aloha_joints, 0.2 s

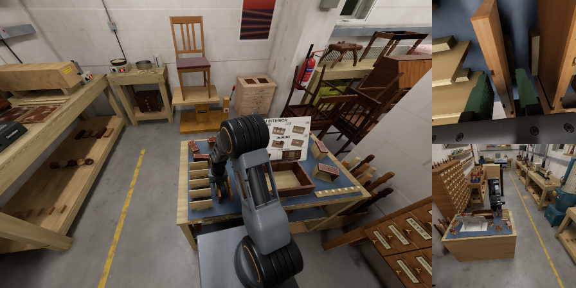R joints -9 36 119 2 31 10, 423 62 848, -11 0 -99, -5 -100 0, 32. Torso joints 531. Base. Head -11 45. Camera 20 151 1562, 70 -14 -70, -19 -98 0
[-0.158, 0.635, 2.076, 0.038, 0.538, 0.177, 0.34, 0.531, 0.000, 0.000, 0.000, -0.192, 0.777]

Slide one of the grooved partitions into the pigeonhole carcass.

[-0.158, 0.635, 2.076, 0.038, 0.538, 0.177, 0.02, 0.531, 0.000, 0.000, 0.000, -0.192, 0.777]
